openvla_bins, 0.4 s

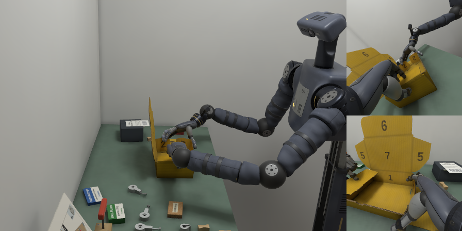R 30 135 1859, -17 92 -36, -98 -21 -5, 96, tips 15 -24 116, 22 117 117, 11 124 113, -15 123 113, -28 112 96. L 22 185 1649, -11 61 79, 4 79 -61, 18, tips 15 -22 124, 15 -68 126, 7 -43 70, -10 -41 63, -21 -40 57. Base. Camera 1678, 4 -94 -35

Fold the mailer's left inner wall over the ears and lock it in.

132 129 127 128 132 129 255 127 127 127 128 128 128 128 128 129 128 127 128 128 128 129 127 128 127 137 128 128 43 128 128 128 128 127 128 128 128 129 128 128 128 128 128 129 128 128 128
